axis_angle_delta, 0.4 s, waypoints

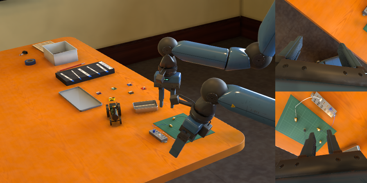R 567 -227 850, 7 4 -100, 100 -7 7, 31. L 492 125 879, 44 -20 -88, -43 -90 -1, 94. Camera 416 1352 1602, 15 -90 -40, -99 -13 -8

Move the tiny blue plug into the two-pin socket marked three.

right position: 3.4 4.2 -3.2; rotation: -0.10 0.08 0.99 30.4
left position: 0.0 0.0 0.0
